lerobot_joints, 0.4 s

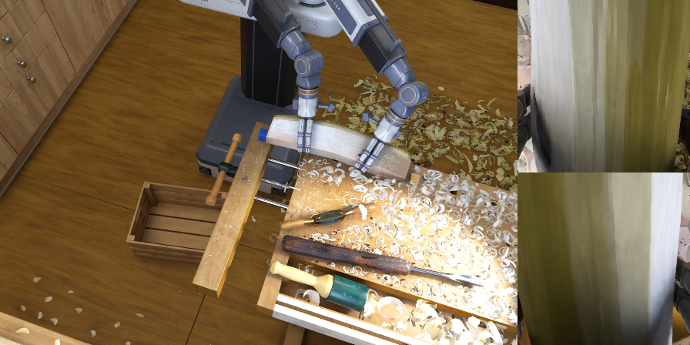R joints -53 77 115 -15 -54 53, 466 291 864, 41 19 -89, 91 5 42, 113, tips 0 -66 146, 12 64 147, -12 64 147. L joints 49 77 92 28 -75 -66, 472 481 866, 38 -26 -89, -90 13 -42, 113, tips 0 66 146, 12 -64 147, -12 -64 147. Torso joints 692. Camera 1267 358 2008, -48 -13 -87, -31 95 3
{"right_j1.pos": -52.6, "right_j2.pos": 77.2, "right_j3.pos": 114.6, "right_j4.pos": -14.8, "right_j5.pos": -54.2, "right_j6.pos": 53.5, "right_grip.pos": 90, "right_thumb_x.pos": 0.0, "right_thumb_y.pos": -66.1, "right_thumb_z.pos": 145.8, "right_index_x.pos": 11.5, "right_index_y.pos": 64.3, "right_index_z.pos": 147.0, "right_middle_x.pos": -11.5, "right_middle_y.pos": 64.0, "right_middle_z.pos": 147.1, "left_j1.pos": 48.5, "left_j2.pos": 76.7, "left_j3.pos": 91.6, "left_j4.pos": 28.1, "left_j5.pos": -75.0, "left_j6.pos": -66.4, "left_grip.pos": 90, "left_thumb_x.pos": 0.0, "left_thumb_y.pos": 66.1, "left_thumb_z.pos": 145.8, "left_index_x.pos": 11.5, "left_index_y.pos": -64.5, "left_index_z.pos": 146.8, "left_middle_x.pos": -11.5, "left_middle_y.pos": -63.9, "left_middle_z.pos": 146.9, "t1.pos": 692.5}

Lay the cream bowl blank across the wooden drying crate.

{"right_j1.pos": -52.6, "right_j2.pos": 77.2, "right_j3.pos": 114.6, "right_j4.pos": -14.8, "right_j5.pos": -54.2, "right_j6.pos": 53.5, "right_grip.pos": 85, "right_thumb_x.pos": 0.0, "right_thumb_y.pos": -61.1, "right_thumb_z.pos": 145.9, "right_index_x.pos": 11.5, "right_index_y.pos": 64.4, "right_index_z.pos": 146.9, "right_middle_x.pos": -11.5, "right_middle_y.pos": 62.7, "right_middle_z.pos": 147.0, "left_j1.pos": 48.5, "left_j2.pos": 76.7, "left_j3.pos": 91.6, "left_j4.pos": 28.1, "left_j5.pos": -75.0, "left_j6.pos": -66.4, "left_grip.pos": 87, "left_thumb_x.pos": 0.0, "left_thumb_y.pos": 61.0, "left_thumb_z.pos": 145.8, "left_index_x.pos": 11.5, "left_index_y.pos": -66.0, "left_index_z.pos": 146.9, "left_middle_x.pos": -11.5, "left_middle_y.pos": -63.8, "left_middle_z.pos": 146.8, "t1.pos": 692.4}
